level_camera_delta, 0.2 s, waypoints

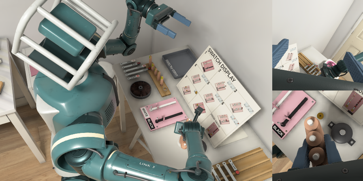R 221 980 573, 12 85 51, 97 2 -26, 27. L 163 604 782, 79 16 -59, -57 -17 -80, 110. Base. Camera 1930, 0 78 63, 100 0 0

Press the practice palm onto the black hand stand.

R505502497501480499473 L500500500 B500500500
